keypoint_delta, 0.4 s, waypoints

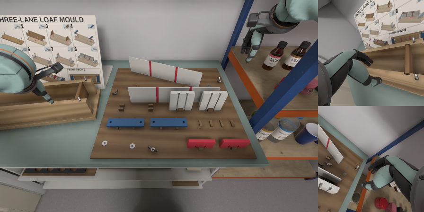R 273 235 411, 0 100 0, 18 0 98, 36, tips 12 15 104, 18 64 105, 3 64 105. L -366 329 322, -1 99 14, 81 9 -58, 47, tips 12 -9 104, 18 -69 105, 4 -69 105. Base. Head 0 40. Camera 468, 0 76 65, 100 0 0

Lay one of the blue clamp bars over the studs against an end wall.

R500500500500500496502500505t500500500 L648499499493500465522504506t500500500i500500500m500500500 B500500500 E500500
